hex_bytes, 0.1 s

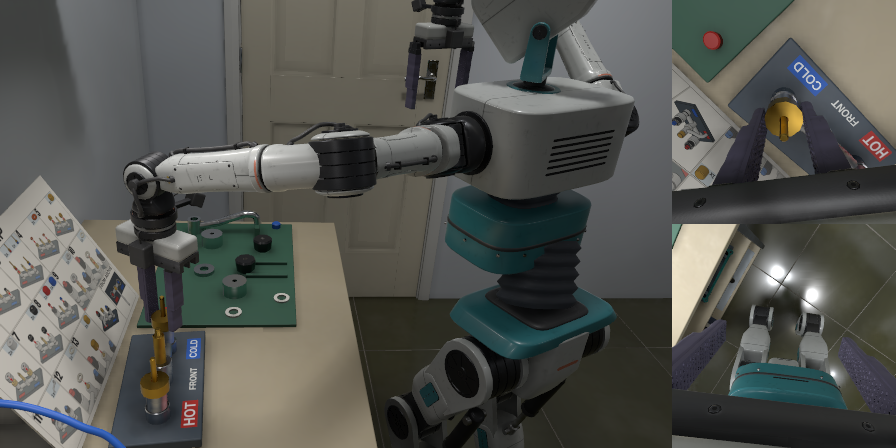R 243 323 1299, 0 100 0, 86 0 51, 128. L -258 597 808, 0 100 0, 89 0 -45, 39. Base. Camera 685, 3 45 89, 100 -6 0

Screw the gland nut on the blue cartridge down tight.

8008008008008008000007FD7FF80480B7FCAAEFF8800800800
